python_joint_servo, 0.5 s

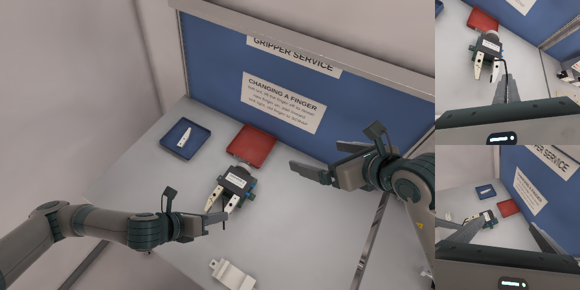R joints 51 63 -22 115 -96 81 3, 629 -352 342, 56 43 -71, 61 -79 0, 128. L joints 45 15 -71 128 19 -79 -88, 510 -140 126, 52 -59 -62, -16 -78 61, 4. Torso joints 782. Base. Camera 215 -200 906, 57 14 -81, 22 -97 -1
right.servo_j([0.887, 1.094, -0.376, 2.015, -1.674, 1.415, 0.055])
right.gripper.move(0.128)
left.servo_j([0.785, 0.270, -1.235, 2.234, 0.329, -1.385, -1.528])
left.gripper.move(0.004)
torso.move(0.782)
base.move(0.000, 0.000, 0.000)

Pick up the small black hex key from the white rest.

left.servo_j([0.564, 0.303, -0.975, 2.137, 0.387, -1.121, -1.244])
left.gripper.move(0.000)
